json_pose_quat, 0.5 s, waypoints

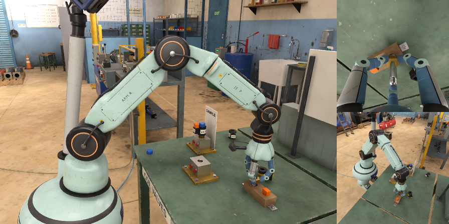R 491 -193 905, 0 0 -100, 86 51 0, 20, tips 0 -18 145, 16 9 146, -15 10 146. Base. Camera -68 -769 1410, 35 88 -33, 93 -36 1
{"arm": {"position": [0.491, -0.193, 0.905], "rotation": [0.001, -0.495, -0.869, 0.001], "gripper": 0.020, "thumb": [0.000, -0.018, 0.145], "index": [0.016, 0.009, 0.146], "middle": [-0.015, 0.010, 0.146]}, "base": [0.000, 0.000, 0.000]}

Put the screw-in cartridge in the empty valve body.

{"arm": {"position": [0.468, -0.164, 0.962], "rotation": [0.000, -0.301, -0.954, 0.001], "gripper": 0.005, "thumb": [0.000, 0.008, 0.129], "index": [-0.017, -0.009, 0.120], "middle": [0.016, -0.010, 0.120]}}
